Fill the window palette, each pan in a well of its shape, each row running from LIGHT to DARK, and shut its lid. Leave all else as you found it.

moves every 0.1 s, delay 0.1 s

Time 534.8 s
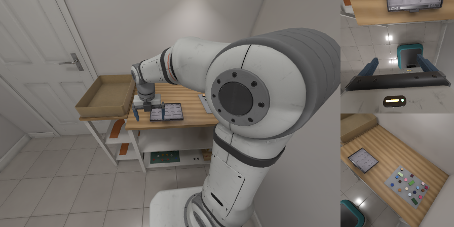C544 R474608355501600500600499509110e522519282

hold
B503500497
B511500489
B521500476
B531499462
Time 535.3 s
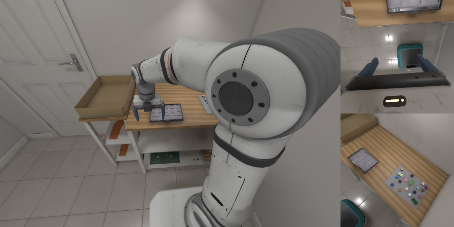C543 R474608355501600500600499509110e522519282

R501500501 B540498448
R501500501 B547497438
B551497431
B551497426
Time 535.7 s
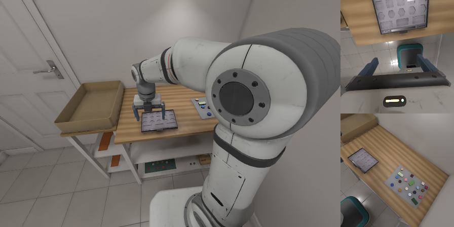C544 R474608355501600500600499509110e522519279

B550495425
B545495429
B538493439
B529492455
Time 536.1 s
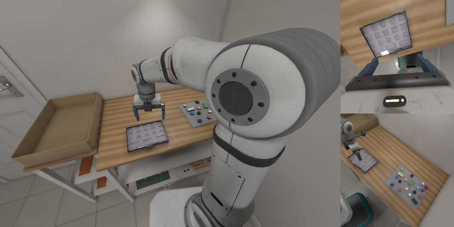C544 R474608355501600500600499509110e522519280

B519491475
B509489497
R499499497
hold
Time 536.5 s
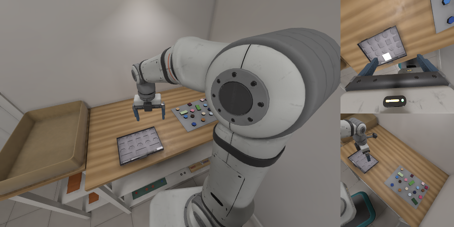C544 R474608355501600500600499509110e522519282

hold
hold
hold
R500500500
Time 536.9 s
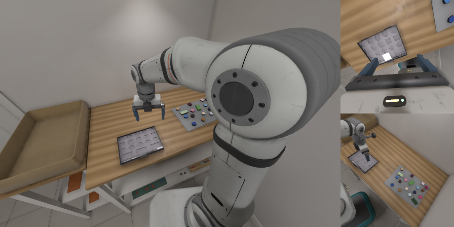C544 R474608355501600500600499509110e522519282

hold
hold
hold
R498503494500499500460 B500500500
R496508486501498500460
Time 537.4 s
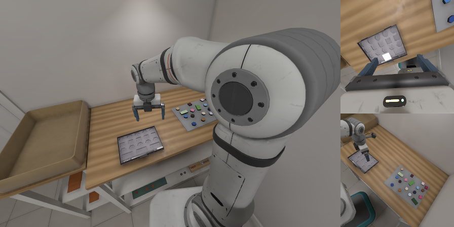C544 R474608355501600500600499509110e522519282

R494513473502495500460
R491519466503493501460
R489525459503490501460
R488527454504487502467
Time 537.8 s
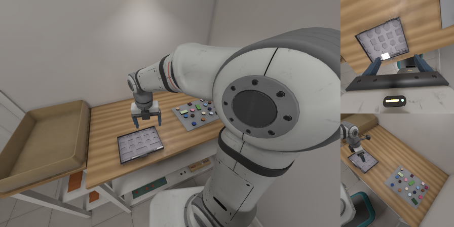C544 R471613346501600502599499516089e524518277

R488531458504487502500
R489533464504489502500
R492531474503491501500
R495528483501493501500
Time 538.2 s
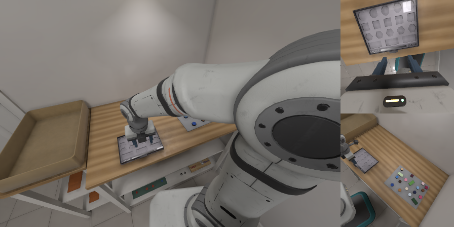C544 R466626329498600509595499532056e527517273

R497521492500496501500
R498514497
hold
R500502500
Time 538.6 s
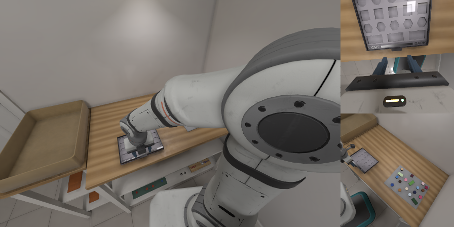C544 R465635325496599510592500538056e524518275

hold
hold
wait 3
R500506501500500500496
R499514502
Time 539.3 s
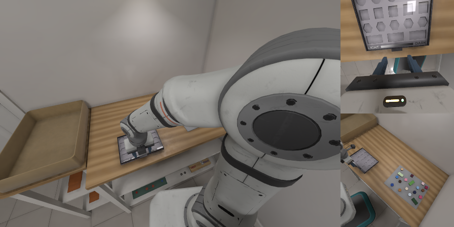C544 R465635325496599509592500538056e523518275

R499523502500499500500
R498526503
R499525503
R499520502
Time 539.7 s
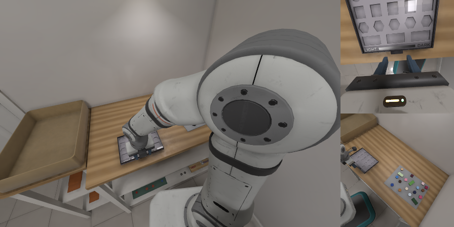C544 R464643326496599509592500539052e518519279

R500514501
R500508501
hold
R500501500
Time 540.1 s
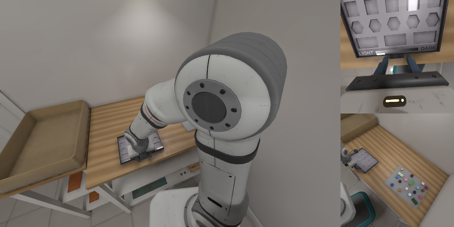C544 R464650326496599509592500539052e513520283

R500500500500500500486
hold
hold
hold
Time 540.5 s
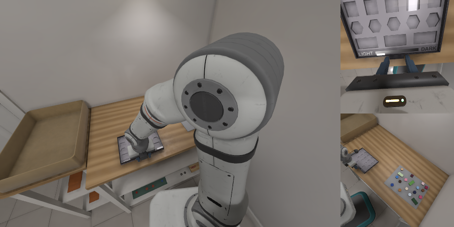C544 R464650326496599509592500539040e513520284

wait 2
R500494500
R499486501499500499500
R498476503498500499500
R497468505497500499500
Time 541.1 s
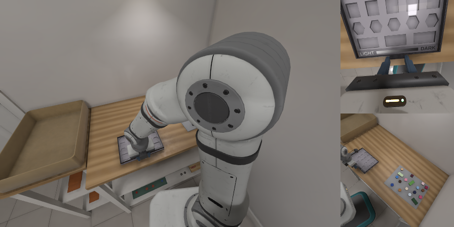C544 R464647326496600509592500539040e514520282

R495462510496500499500
R493458514495500498500
R491458520495500498500
R490460524495500498500
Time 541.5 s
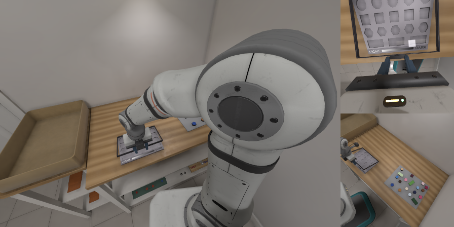C544 R462633330499600503592500539040e519519279

R488464527495500499500
R486467531495500499500
R485471534496500498500
R484475536496499498500
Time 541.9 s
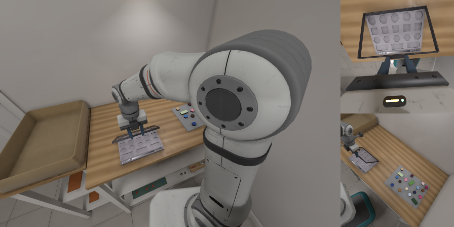C544 R458617340502600495592500539040e516519284

R483480538496499498500
R482483541495500499500
R481488542495500498500
R481493543496500498500
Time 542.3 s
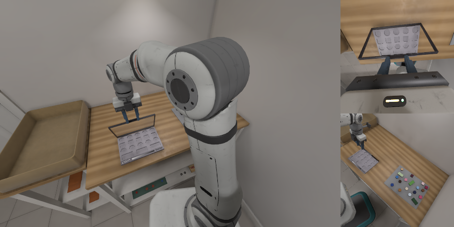C544 R452608355505599489592500539040e508524295

R482499542496500498500
R482503541496500499500
R484506538496500499500
R486509533496500499500
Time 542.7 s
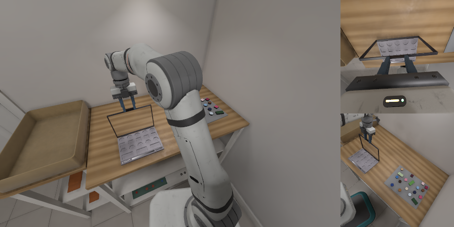C544 R444606372508598482592500539040e497533312

R489509526497500499500
R492508519498499499500
R495506512
R497504508500500500500
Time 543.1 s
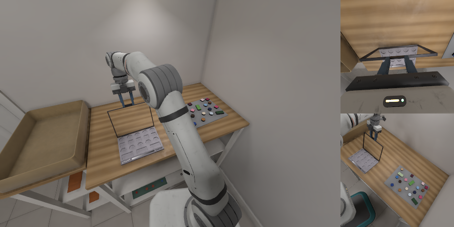C544 R440610384510597477592500539040e490544323

hold
R499501501
hold
hold
R500500500500500500510
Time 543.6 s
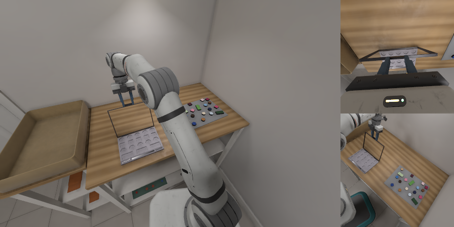C544 R439611386510597477592500539040e488546325

hold
hold
hold
hold
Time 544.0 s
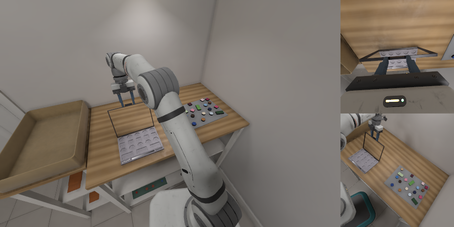C544 R439611386510597477592500539050e488546325

R500500499
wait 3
R500492500
R501485500
R509480500
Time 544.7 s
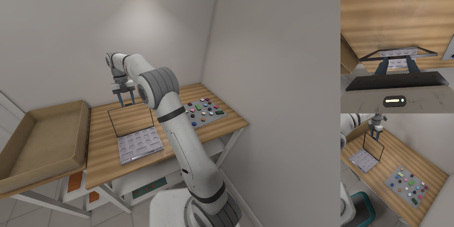C544 R439610386510597477592500539050e488546325

R521481501500500500487
R537491502
R548502503
R554512505501500501500
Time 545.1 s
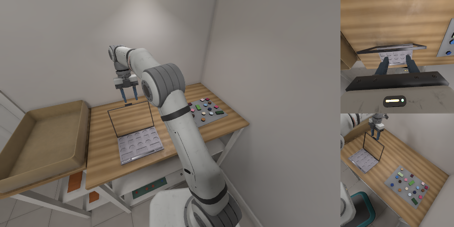C544 R447603386510597477592500539044e493542323

R555515507503500501500
R555518508504500501500
R554519509504500501500
R553520511504500501500
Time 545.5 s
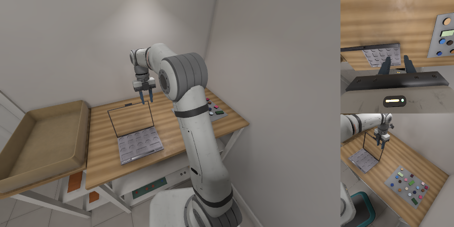C544 R469609388508598480592500539037e505535319

R553520512505500501500
R553520511505500502500
R553520511505500502500
R553520512505500502500
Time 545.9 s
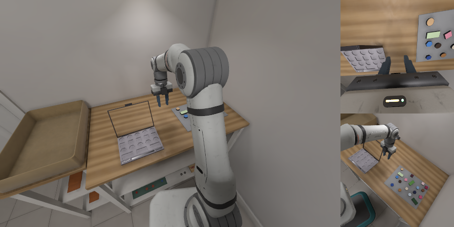C544 R490618393506599486592501539037e515531317

R553521512506500501500
R553521512505500501500
R552520512505500501500
R553520513505500501500
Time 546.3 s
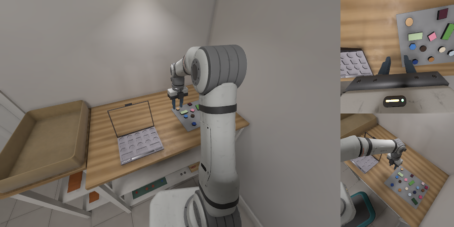C544 R512626397503600493592500539037e523530318

R553520512504500501500
R553519513504500501500
R553519514503500501500
R551517513
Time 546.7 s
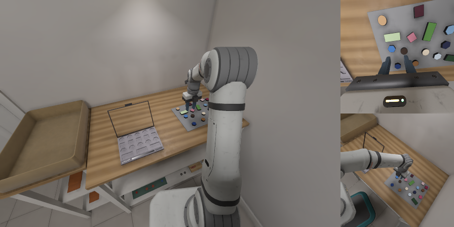C544 R533635403500600498592500540037e532532322

R547516513501500500500
R539514512
R530513509
R519511506
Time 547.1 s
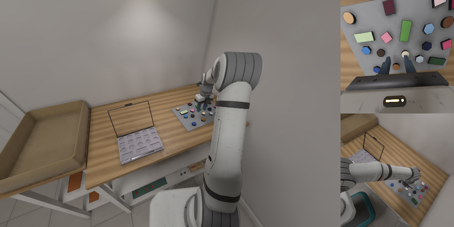C544 R552642408499600500592501540037e540537328

R509509503
R503505501
hold
R500500500
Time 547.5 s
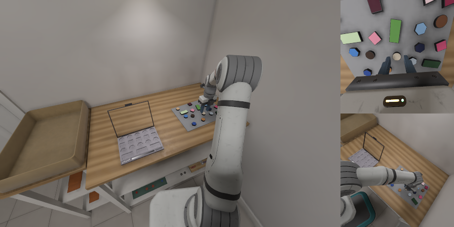C544 R557645409499600500592501540037e543540331

hold
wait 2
R499505499
R499511498500501500500
R499512499
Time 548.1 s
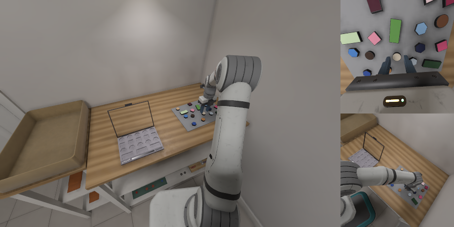C544 R557647409500600500592500540037e543540331

R499508500
R500504500
R500502499
hold
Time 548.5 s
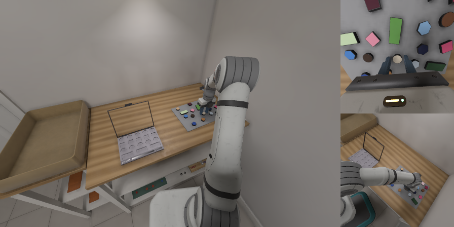C544 R557650409500600500592500539037e543541332

R500500500
R500500500500500500487
hold
hold
hold
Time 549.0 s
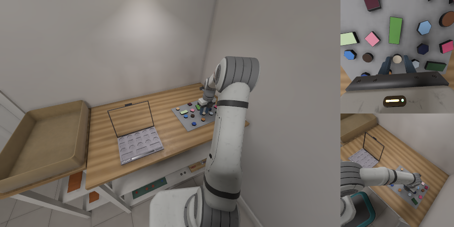C544 R557650409500600500592500539033e543541332

hold
hold
R500500500500500500496
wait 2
R500493500
R498485499
R489479495
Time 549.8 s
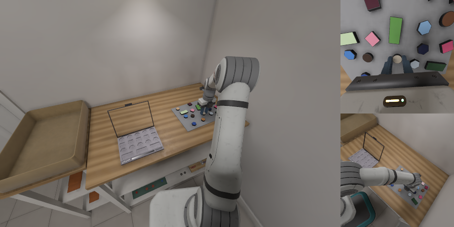C544 R557649409500600500592500539027e543541332

R476480489
R462487482
R453494478
R448498476
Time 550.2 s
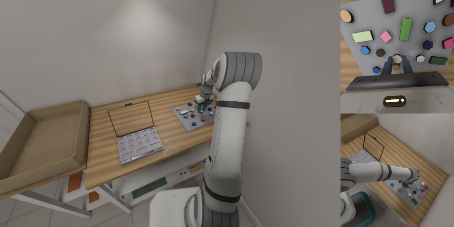C544 R548642405500600500592500539027e538536326

R447499476
R447500477
R447500477
R446499477
